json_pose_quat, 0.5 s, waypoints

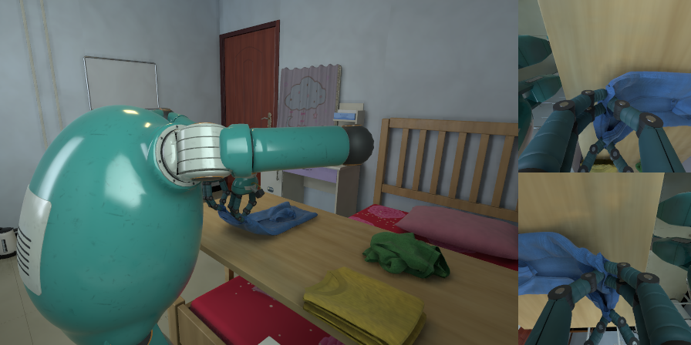R 307 -70 915, 4 20 -98, -99 11 -2, 0, tips 0 -9 146, 12 7 146, -12 6 147. L 313 52 915, 1 -21 -98, 99 -11 3, 0, tips 0 10 146, 12 -4 147, -12 -4 147. Base. Camera -298 -691 1273, 72 65 -24, 67 -74 1
{"right": {"position": [0.307, -0.070, 0.915], "rotation": [0.085, -0.665, 0.739, 0.061], "gripper": 0.000, "thumb": [0.000, -0.009, 0.146], "index": [0.012, 0.007, 0.146], "middle": [-0.012, 0.006, 0.147]}, "left": {"position": [0.313, 0.052, 0.915], "rotation": [0.082, 0.741, 0.663, -0.066], "gripper": 0.000, "thumb": [0.000, 0.010, 0.146], "index": [0.012, -0.004, 0.147], "middle": [-0.012, -0.004, 0.147]}, "base": [0.000, 0.000, 0.000]}

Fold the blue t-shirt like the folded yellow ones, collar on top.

{"right": {"position": [0.338, -0.073, 0.945], "rotation": [0.088, -0.666, 0.739, 0.055], "thumb": [0.000, 0.009, 0.136], "index": [0.012, -0.005, 0.141], "middle": [-0.012, -0.010, 0.140]}, "left": {"position": [0.344, 0.048, 0.945], "rotation": [0.086, 0.741, 0.663, -0.064], "thumb": [0.000, 0.002, 0.142], "index": [0.012, 0.002, 0.145], "middle": [-0.012, 0.004, 0.144]}}
